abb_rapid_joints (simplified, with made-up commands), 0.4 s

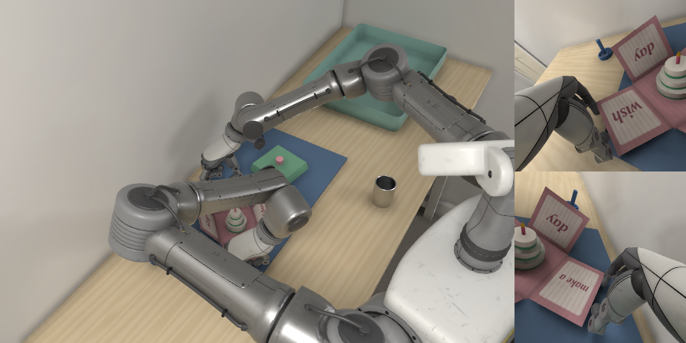R joints 91 37 -100 79 113 -35 -14, 726 -41 824, -9 -5 -99, 44 89 -9, 20, tips 15 25 122, 17 75 124, 7 47 80, -11 43 72. L joints 92 36 -97 114 -108 95 -21, 481 92 824, 1 -10 -99, -50 -86 9, 20, tips 15 -25 122, 17 -75 124, 7 -47 81, -11 -43 72. Torso joints 642. Base. Camera -59 542 1850, 52 -47 -71, -68 -74 -1
T_ROB_R: MoveAbsJ [90.5,37.1,-99.9,79.3,113.3,-35.0,-13.8], v10, fine, tool0;
T_ROB_R: g_MoveTo 20.1;
T_ROB_R: Set_thumb [15.4,24.9,122.3];
T_ROB_R: Set_index [17.1,75.3,124.0];
T_ROB_R: Set_middle [6.7,47.0,80.4];
T_ROB_R: Set_ring [-10.8,43.4,71.6];
T_ROB_L: MoveAbsJ [92.1,35.9,-97.3,113.7,-108.1,94.5,-20.9], v10, fine, tool0;
T_ROB_L: g_MoveTo 20.0;
T_ROB_L: Set_thumb [15.5,-24.9,122.0];
T_ROB_L: Set_index [17.1,-75.5,123.7];
T_ROB_L: Set_middle [6.8,-46.9,80.6];
T_ROB_L: Set_ring [-10.7,-43.5,71.7];
Set_torso [642.2];
Set_base [0.0,0.0,0.0];

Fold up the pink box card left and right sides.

T_ROB_R: MoveAbsJ [88.7,41.1,-95.1,82.9,117.2,-33.2,-13.4], v80, fine, tool0;
T_ROB_R: g_MoveTo 19.3;
T_ROB_R: Set_thumb [15.9,25.4,122.7];
T_ROB_R: Set_index [17.4,74.7,123.9];
T_ROB_R: Set_middle [6.7,46.8,80.7];
T_ROB_R: Set_ring [-10.6,43.4,71.9];
T_ROB_L: MoveAbsJ [95.0,33.0,-97.3,114.3,-109.9,99.8,-13.2], v80, fine, tool0;
T_ROB_L: g_MoveTo 19.2;
T_ROB_L: Set_thumb [15.5,-25.9,122.1];
T_ROB_L: Set_index [17.4,-74.9,123.2];
T_ROB_L: Set_middle [6.5,-47.0,81.0];
T_ROB_L: Set_ring [-10.7,-43.5,71.8];
Set_base [0.0,0.1,0.0];
